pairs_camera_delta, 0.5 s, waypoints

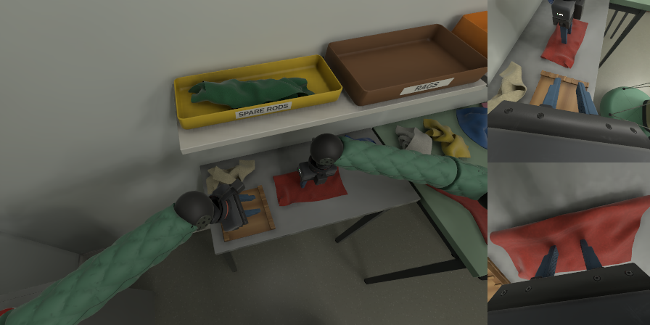R 234 72 809, 3 52 85, 98 -18 8, 43. L 27 123 665, 66 8 75, 35 85 -39, 31. Base. Camera 748, -3 -52 -85

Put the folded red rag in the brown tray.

R: position x=+0 y=+1 z=+2 grip=-7 | L: position x=+0 y=+0 z=+0 | base forward=+0 left=+0 turn_left=+0.0
